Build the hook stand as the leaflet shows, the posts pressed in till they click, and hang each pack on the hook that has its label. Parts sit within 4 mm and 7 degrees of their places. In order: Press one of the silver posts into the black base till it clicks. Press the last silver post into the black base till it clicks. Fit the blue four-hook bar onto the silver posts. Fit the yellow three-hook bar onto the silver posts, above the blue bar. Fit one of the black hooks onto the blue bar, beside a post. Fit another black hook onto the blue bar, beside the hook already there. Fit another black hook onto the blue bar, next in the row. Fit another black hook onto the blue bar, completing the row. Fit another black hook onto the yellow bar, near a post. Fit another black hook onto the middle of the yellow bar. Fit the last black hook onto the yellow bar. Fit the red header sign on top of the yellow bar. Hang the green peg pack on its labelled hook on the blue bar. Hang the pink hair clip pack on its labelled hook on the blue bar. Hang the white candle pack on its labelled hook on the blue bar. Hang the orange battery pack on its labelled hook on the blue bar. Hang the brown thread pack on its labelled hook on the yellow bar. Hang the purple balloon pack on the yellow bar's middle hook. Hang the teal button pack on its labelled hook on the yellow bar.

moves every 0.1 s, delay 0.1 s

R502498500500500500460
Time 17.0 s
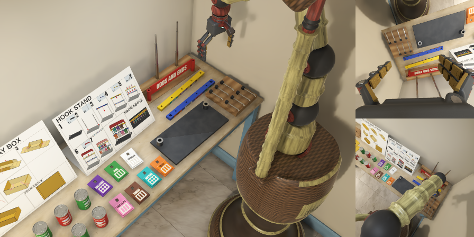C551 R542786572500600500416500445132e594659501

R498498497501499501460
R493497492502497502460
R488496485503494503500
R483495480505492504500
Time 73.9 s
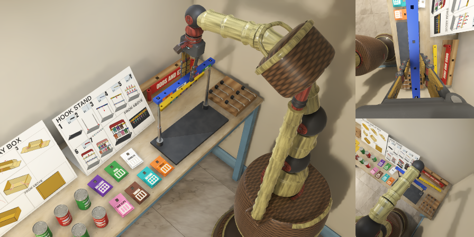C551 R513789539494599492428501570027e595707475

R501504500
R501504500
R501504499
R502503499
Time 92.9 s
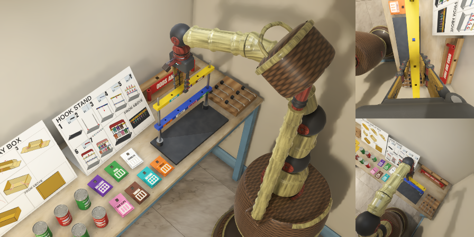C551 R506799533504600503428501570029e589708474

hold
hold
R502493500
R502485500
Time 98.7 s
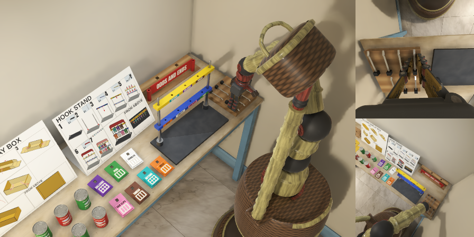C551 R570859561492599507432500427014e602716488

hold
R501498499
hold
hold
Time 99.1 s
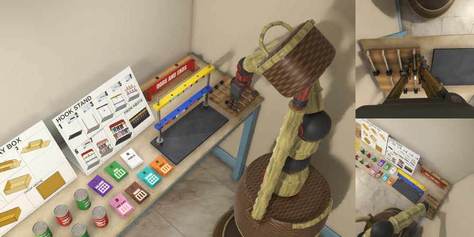C551 R570859561492599507432500427005e602715488

hold
hold
hold
hold
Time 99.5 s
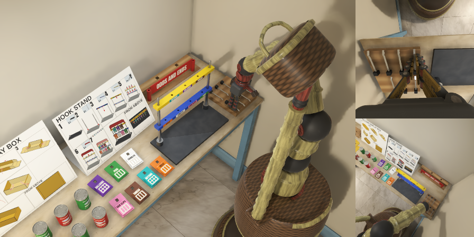C551 R570859561492599507432500427005e602716488

R501494499
R501486499
R501479499
R501476499
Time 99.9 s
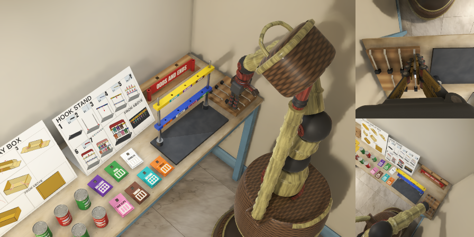C551 R570856561492599507432500427004e603715486

R497476495
R488476488
R478476479
R469477471
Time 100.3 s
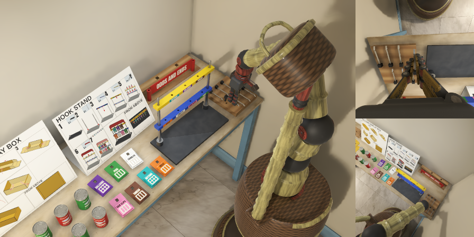C551 R565845556493599508432501427004e605711476

R463477467
R461477466500500501500
R462477466501500502500
R462477466501500502500
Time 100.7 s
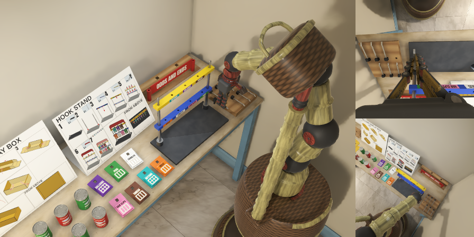C551 R549836542493599509432502427004e607709466

R462476466502501503500
R462477466503501503500
R462477465503501503500
R462476466503500502500
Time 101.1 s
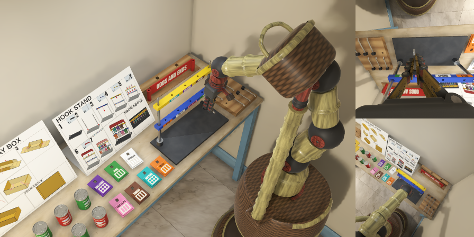C551 R533826528491598515431504428004e611707460

R461476466503500502500
R461477466503501502500
R461483465502501503500
R461490463501500502500
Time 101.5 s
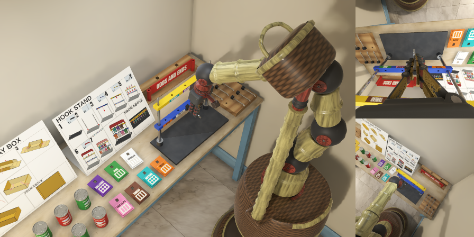C551 R516818514489597520430507429004e610707459

R463499467501500501500
R465506476500500501500
R471509488
R480507500
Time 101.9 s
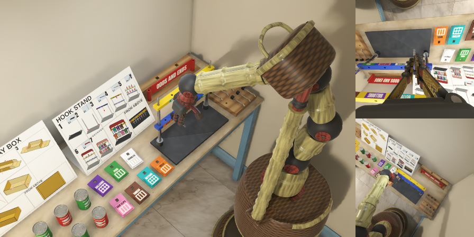C551 R501820503489597521430508429004e600708462

R489503506
hold
hold
R501499499
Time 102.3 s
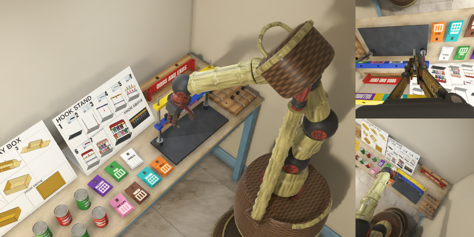C551 R498821505488597521430507429004e597708463

hold
hold
hold
hold
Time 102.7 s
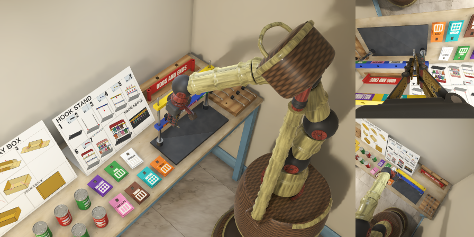C551 R498821505488597521430507429004e597708463

hold
hold
R502498500
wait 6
R501499500501500500500
R500501501502501499500
R499502502503502498500
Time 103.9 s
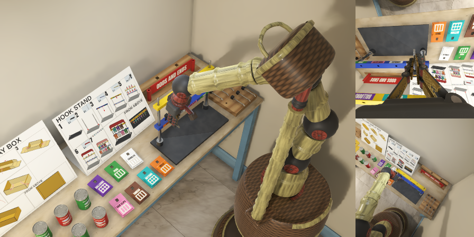C551 R498821505489597522429508430004e596708463

R498502503503501498500
R499503502502501499500
R501503501
R502502499
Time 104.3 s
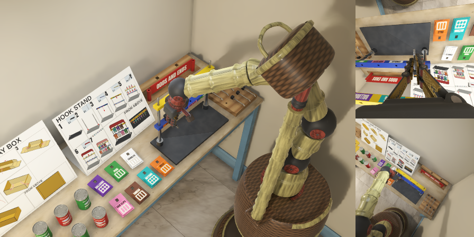C551 R497823506491596525428512431004e594709463

R502501499
R501502499
R500502498
R500502497499499500500
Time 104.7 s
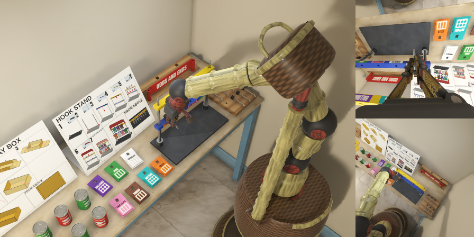C551 R497823506491596526428512431004e594709463

R501502497498499501500
R503501497496499502500
R504501499495499502500
R505501500494499501500
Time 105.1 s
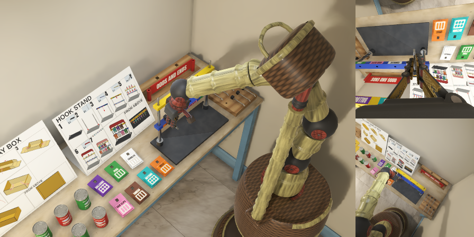C551 R497824505488597523429507430004e595709463

R505500501494499500500
R503498502493499498500
R502498503492500497500
R500499503492500496500
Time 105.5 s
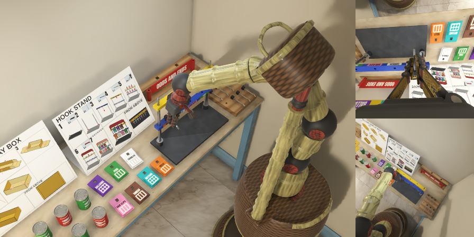C551 R497824506489599513430501429004e594709465

R500501503494500497500
R500502502496500498500
R501504501498500498500
R501505501499500498500
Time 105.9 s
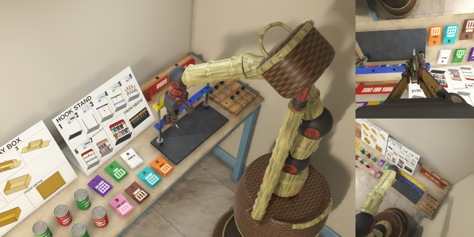C551 R497825507493600506430499429004e589710468

R501505501
R501503500
hold
hold
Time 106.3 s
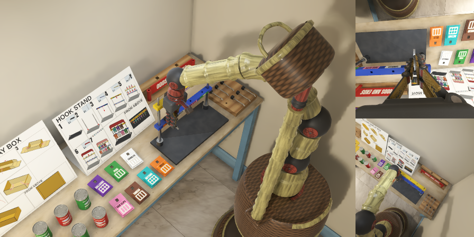C551 R497827507494600505430500429004e588710468

R501498500
hold
R501498500500500500510
R501498500500500500508
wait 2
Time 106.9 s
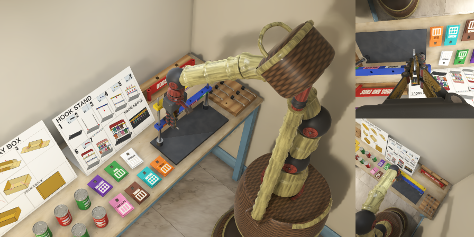C551 R497827507494600505430500429011e588710468

hold
hold
R503495499
R505487497
R511481495
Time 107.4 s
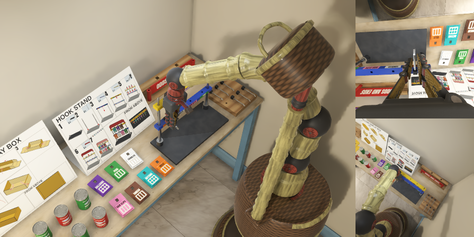C551 R497826507494600505430500429014e588710468

R521483495
R531491503
R537503517500499500500
R539511529
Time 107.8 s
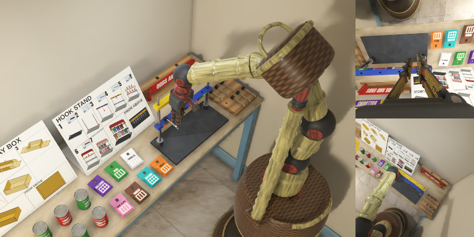C551 R505821506494600506430500429014e597708465

R540515533501499500500
R541514533
R541514532
R541513532501500500500
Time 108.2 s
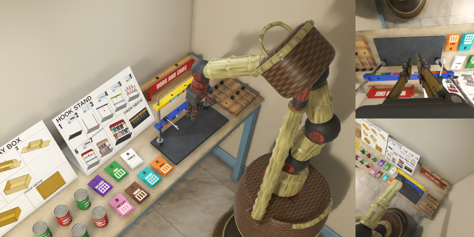C551 R523827521493600506431499428014e604708465

R541515532
R541514533502499500500
R540514533
R541514532
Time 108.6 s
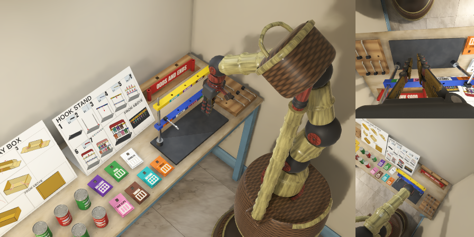C551 R540834535492599506432499427014e606708466

R541515532
R541515533
R541515534
R541515533
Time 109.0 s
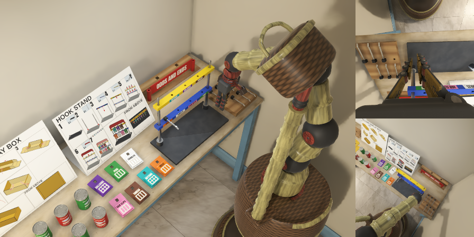C551 R557841549492599506432499427014e605710473

R540515532
R538514530
R534512526
R527510521
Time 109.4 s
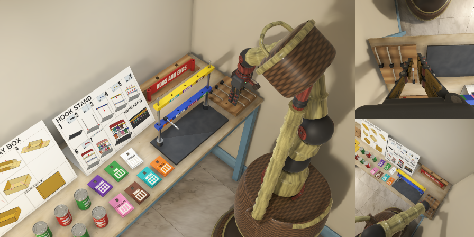C551 R571847560492599506432499427014e605712480

R519507515
R511504509501499499500
R505501503
hold
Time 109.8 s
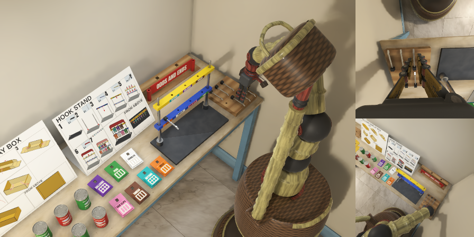C551 R580851567492599507432499426014e606713486

hold
hold
hold
hold
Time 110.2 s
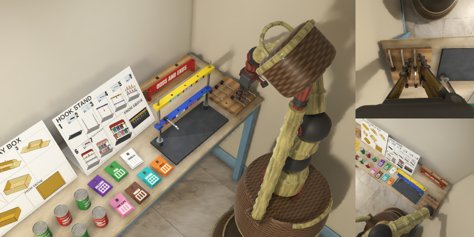C551 R580851567492599507432500427014e606713486

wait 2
R500499500
hold
R500498499
R500498499
hold
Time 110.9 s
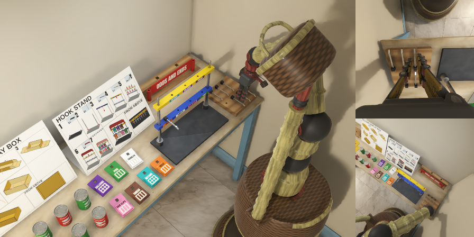C551 R580851567492599507432500427014e606713486

hold
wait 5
R499505500
R498511502
R497515503500501500500
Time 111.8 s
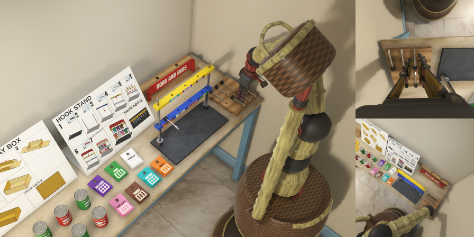C551 R579852567492599507432500427014e605714488

R497515503
R498512501
R499509500
R499504500
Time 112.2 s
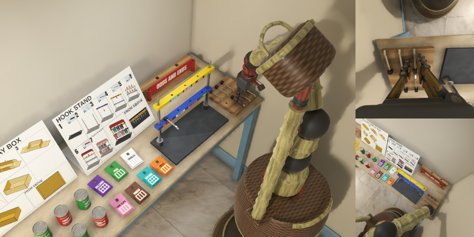C551 R578858569493599507432500427014e604716491

hold
hold
hold
R501499499500500500486
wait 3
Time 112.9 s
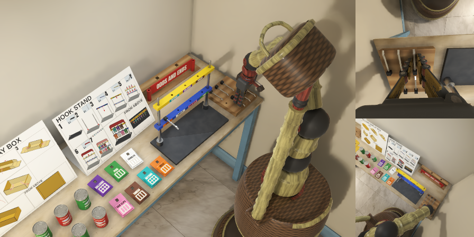C551 R578859569493599507432500427014e604717493

hold
hold
hold
hold
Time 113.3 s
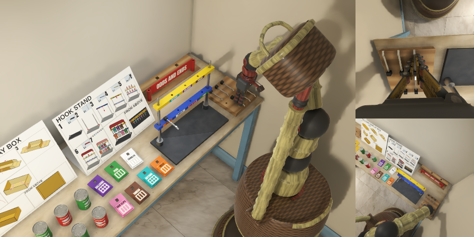C551 R578860569493599507432500427005e604717493

hold
hold
R501493500
R501485499
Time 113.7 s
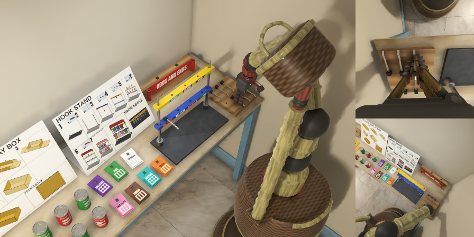C551 R578859569493600507432500427004e604716492

R501478499
R501476498
R495477494502501501500
R486478486506501502500
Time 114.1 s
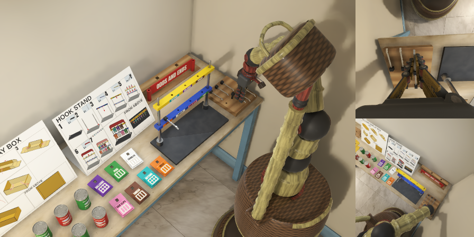C551 R578851569492599507431500427004e605713485

R476477476506501502500
R470473469502500501500
R466470467498500500500
R465469466496499500500
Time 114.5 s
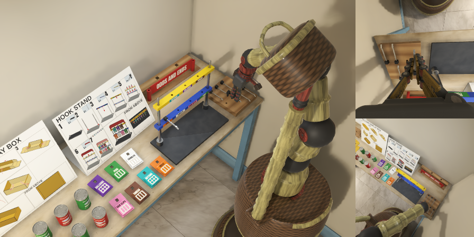C551 R567841558491599514431504428004e607709471

R464471466496499500500
R463473465
R461478465
R459481464500500502500
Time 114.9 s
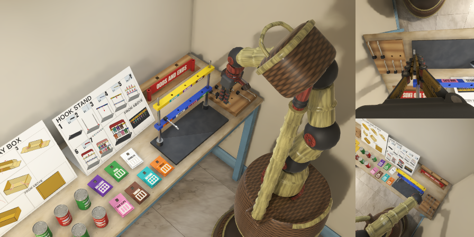C551 R551830544493599511431503428004e610707462

R458485464502500502500
R458487464503501502500
R457487465503501503500
R457487465503500503500
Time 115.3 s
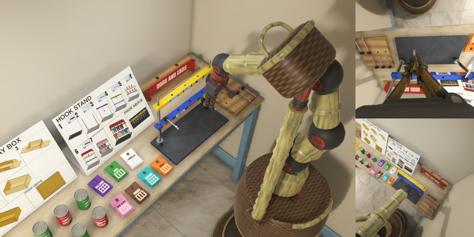C551 R534824529492598516430505429004e612707459

R458489470503500502500
R461492478502501502500
R468496489501501502500
R478500501
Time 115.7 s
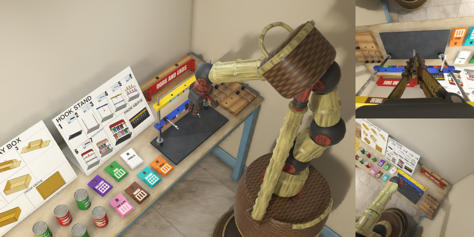C551 R516820518490597520429507430004e607707461

R488501506
R496500504
hold
hold
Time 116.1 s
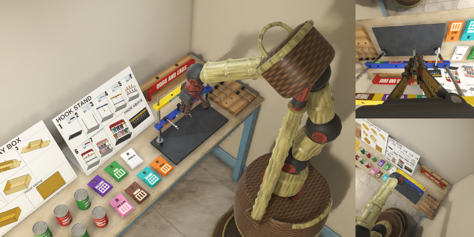C551 R511821519489597520429507430004e604707463

hold
hold
hold
hold
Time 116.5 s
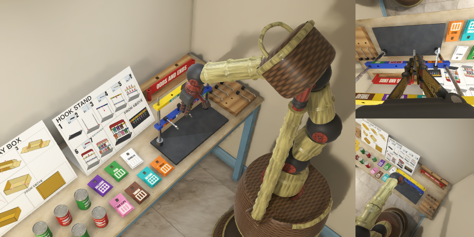C551 R511821519489597520429507430004e603707463

hold
R502498500
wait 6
R501500500501500499500
R501502501503500499500
R499503502504500498500
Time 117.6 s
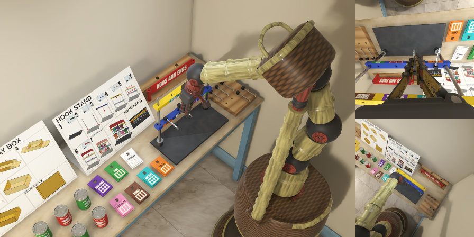C551 R511821519490597521429508430004e603708463

R500503501503500499500
R500503500502500499500
R502503500
R502502500
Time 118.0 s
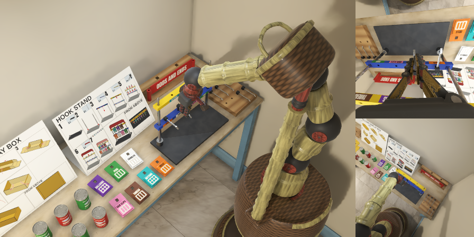C551 R511823520492596525429512430004e601708463

R501501499
R500501498
R500501497499500500500
R501501497498500501500
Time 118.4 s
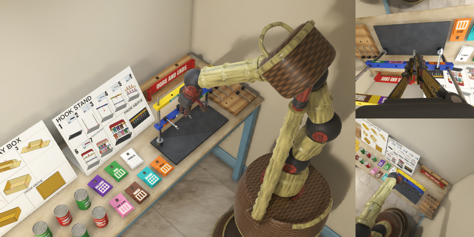C551 R511824520491596526429513431004e601708463

R502501497497499502500
R504501498496499502500
R505501499495499502500
R505500500494499501500
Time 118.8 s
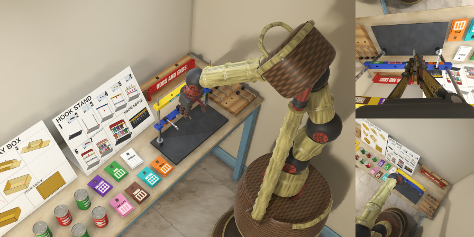C551 R511824519488597522429508430004e603708463

R503498501493499499500
R502498502492499497500
R501499503492499496500
R501500503493500496500
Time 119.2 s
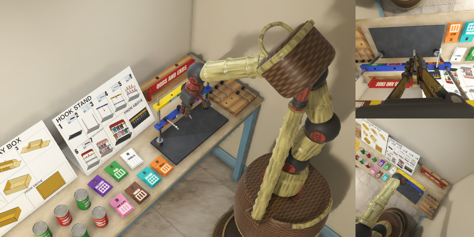C551 R511824520489599512430501428004e599708466

R500501502495500497500
R500503502497500498500
R501504501
R501505501499500499500
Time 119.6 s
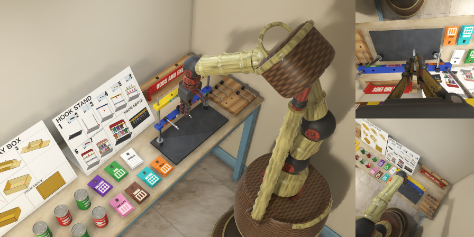C551 R511825521493600505430499428004e596709469

R501505501
hold
hold
hold
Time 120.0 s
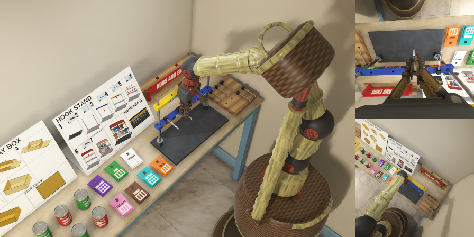C551 R511827521494600505430499428004e594709470

R501498499500500500510
R501498499500500500508
hold
hold
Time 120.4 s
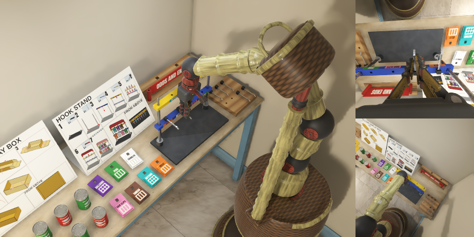C551 R511827521494600505430499428006e594709469

hold
hold
R502495499
R504486497
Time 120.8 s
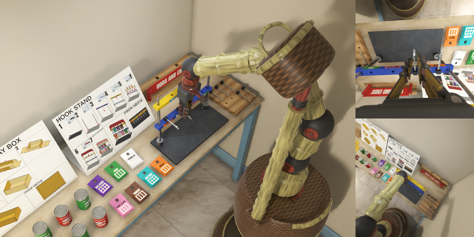C551 R511827521494600505430499428014e595709469

R512481496
R525483497
R535491504
R540502518501500500500
